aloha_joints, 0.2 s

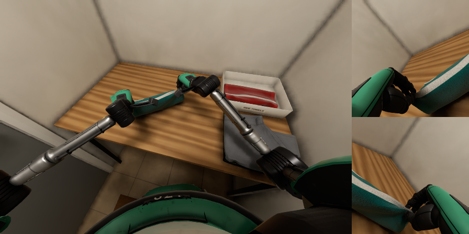R joints 27 25 -29 108 16 -58 20, 568 -111 126, 35 12 -93, 89 28 37, 0, tips 18 44 123, 21 61 127, 4 56 126, -12 50 122, -27 52 109. L joints 35 42 -54 123 -7 -87 74, 494 135 126, 36 11 -93, -89 -25 -38, 0, tips 15 -46 122, 21 -58 126, 5 -55 125, -13 -50 121, -28 -52 109. Torso joints 281. Base. Head -7 49. Camera 101 -31 529, 59 -7 -80, -12 -99 -1
[0.613, 0.725, -0.936, 2.152, -0.121, -1.520, 1.283, 0.00, 0.015, -0.046, 0.122, 0.021, -0.058, 0.126, 0.005, -0.055, 0.125, -0.013, -0.050, 0.121, -0.028, -0.052, 0.109, 0.474, 0.437, -0.506, 1.880, 0.277, -1.009, 0.352, 0.00, 0.018, 0.044, 0.123, 0.021, 0.061, 0.127, 0.004, 0.056, 0.126, -0.012, 0.050, 0.122, -0.027, 0.052, 0.109, 0.281, 0.000, 0.000, 0.000, -0.119, 0.851]

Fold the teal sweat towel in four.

[0.589, 0.715, -0.943, 2.154, -0.115, -1.528, 1.292, 0.00, 0.020, -0.077, 0.102, 0.020, -0.034, 0.114, 0.005, -0.044, 0.120, -0.013, -0.050, 0.121, -0.028, -0.052, 0.109, 0.451, 0.452, -0.508, 1.889, 0.292, -1.032, 0.350, 0.00, 0.021, 0.077, 0.102, 0.020, 0.033, 0.114, 0.005, 0.044, 0.120, -0.012, 0.050, 0.122, -0.027, 0.052, 0.109, 0.281, 0.000, 0.000, 0.000, -0.119, 0.852]
